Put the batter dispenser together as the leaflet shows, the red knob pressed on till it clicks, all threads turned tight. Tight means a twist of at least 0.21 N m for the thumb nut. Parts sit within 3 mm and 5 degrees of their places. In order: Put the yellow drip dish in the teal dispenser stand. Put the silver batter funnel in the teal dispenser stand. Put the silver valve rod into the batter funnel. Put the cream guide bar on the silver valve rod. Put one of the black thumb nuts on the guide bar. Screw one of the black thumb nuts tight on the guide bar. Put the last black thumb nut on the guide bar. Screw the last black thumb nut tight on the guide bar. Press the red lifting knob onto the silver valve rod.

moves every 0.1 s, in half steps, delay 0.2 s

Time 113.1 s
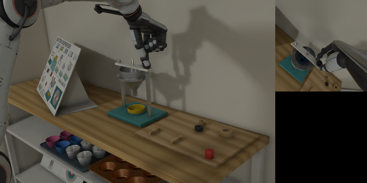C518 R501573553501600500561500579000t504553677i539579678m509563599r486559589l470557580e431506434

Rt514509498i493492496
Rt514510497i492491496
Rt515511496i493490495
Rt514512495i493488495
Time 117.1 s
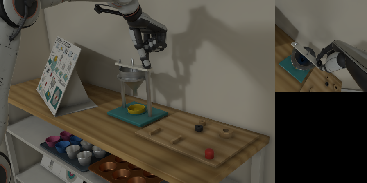C518 R501573553501600500561500579000t504552677i537580678m509563599r486559589l470557580e431506435

Rt515510497i493490496
Rt515511496i493489495
Rt514513496i493488496
R498498497t513514495i495487495
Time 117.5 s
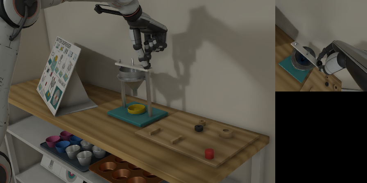C518 R501573553501600500561500579006t511547677i531586678m509563599r486559589l470557580e431506435

Rt511516495
Rt503497500i498503500
Rt501494500i499506500
Rt499495500i501505500
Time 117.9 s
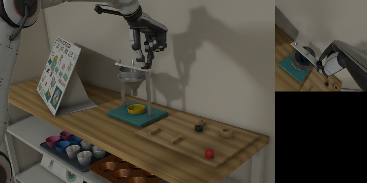C518 R501574553501600500561499579011t520544677i523589678m509563599r486559589l470557580e431506434

Rt492498500i507502500
Rt485504500i514497500
Rt482509500i516492500
Rt488510500i512490500
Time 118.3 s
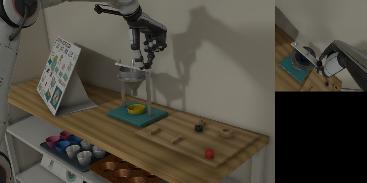C518 R501574553501600500561500579018t515539677i528594678m509563599r486559589l470557580e431506435

Rt498511500i503490499
Rt508513499i495487497
Rt512514498i492485496
Rt513509499i494490497
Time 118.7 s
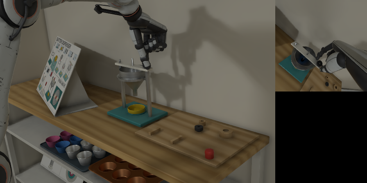C518 R501574553501600500561500579000t502551677i541581678m509563599r486559589l470557580e431506435

Rt513508499i494491497
Rt514508499i494491496
Rt514509498i493491496
Rt515511497i492490495
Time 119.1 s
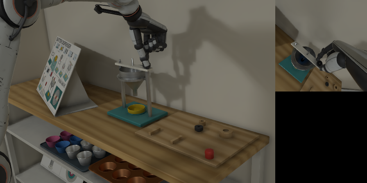C518 R501574553501600500561500579001t505550677i537581678m509563599r486559589l470557580e431506435

Rt515512496i492489495
Rt515514495i494488495
Rt512515495i495486495
Rt510516495i497486495
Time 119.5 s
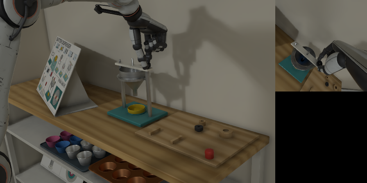C518 R501574553501600500561500579009t515545677i528587679m509563599r486559589l470557580e431506435

Rt502498500i497502500
Rt499495499i499505500
Rt498494500i500506500
Rt495496500i505503500
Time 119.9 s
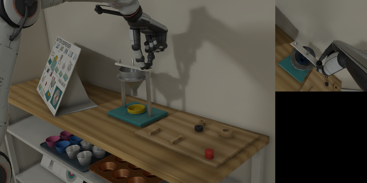C518 R501574553501600500561500579012t522543677i522590678m509563599r486559589l470557580e431506434

Rt488501500i512499500
Rt483507500i517494500
Rt484510500i515491500
Rt493510500i506491500
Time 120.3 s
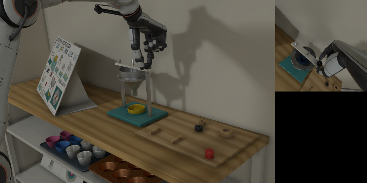C518 R501574553501600500561500579017t512540677i532592678m509563599r486559589l470557580e431506435

Rt504512499i497488498
Rt511515498i492485496
Rt514509500i494489497
Rt513508500i495492497
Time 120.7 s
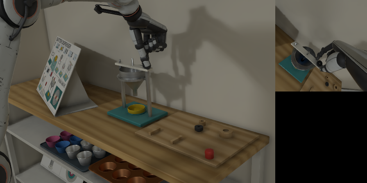C518 R501574553501600500561500579000t503552677i539580678m509563599r486559589l470557580e431506435

Rt513508499i494492497
Rt513509498i493492496
Rt514509496i493491495
Rt515511496i493490495
